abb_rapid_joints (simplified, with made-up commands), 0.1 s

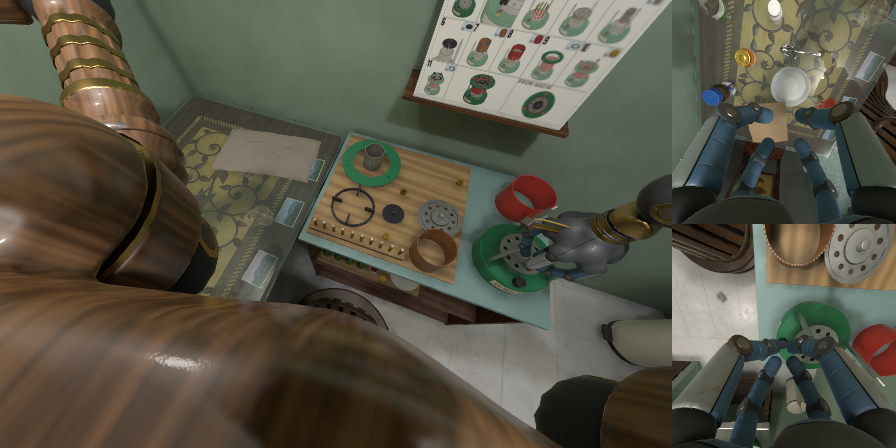R joints 87 82 -90 142 82 -98 95, 423 -384 1006, 1 -5 -100, 76 -65 4, 18, tips 0 -19 179, 18 0 179, 0 19 179, -19 0 179. L joints 45 99 72 115 -106 -103 -11, -8 732 1211, 0 0 -100, 88 -47 0, 50, tips 0 35 179, 35 0 178, 0 -35 178, -35 0 178. Torso joints 334. Base. Camera 89 23 1557, 39 16 -91, 37 -93 0
T_ROB_R: MoveAbsJ [86.9,81.8,-90.4,141.7,82.2,-98.1,95.1], v10, fine, tool0;
T_ROB_R: g_MoveTo 18.3;
T_ROB_R: Set_thumb [0.0,-19.1,179.0];
T_ROB_R: Set_index [18.5,0.1,179.1];
T_ROB_R: Set_middle [-0.3,18.8,178.8];
T_ROB_R: Set_ring [-18.8,0.2,178.5];
T_ROB_L: MoveAbsJ [45.1,98.6,71.5,115.3,-105.9,-102.7,-11.4], v10, fine, tool0;
T_ROB_L: g_MoveTo 50.1;
T_ROB_L: Set_thumb [0.0,35.2,178.7];
T_ROB_L: Set_index [34.5,0.0,178.5];
T_ROB_L: Set_middle [0.0,-34.5,178.5];
T_ROB_L: Set_ring [-34.5,0.0,178.5];
Set_torso [334.4];
Set_base [0.0,0.0,0.0];

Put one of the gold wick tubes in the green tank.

T_ROB_R: MoveAbsJ [79.7,83.9,-92.4,143.6,82.5,-96.0,102.3], v300, fine, tool0;
T_ROB_R: g_MoveTo 18.0;
T_ROB_R: Set_thumb [0.0,-18.6,178.9];
T_ROB_R: Set_index [18.6,0.1,179.1];
T_ROB_R: Set_middle [-0.3,18.9,178.7];
T_ROB_R: Set_ring [-18.9,0.2,178.5];
T_ROB_L: MoveAbsJ [45.2,98.7,71.5,115.3,-106.0,-102.8,-11.4], v10, fine, tool0;
T_ROB_L: g_MoveTo 50.5;
T_ROB_L: Set_index [34.9,0.0,178.6];
T_ROB_L: Set_middle [0.0,-34.9,178.6];
T_ROB_L: Set_ring [-34.9,0.0,178.6];
Set_base [0.0,0.1,0.0];
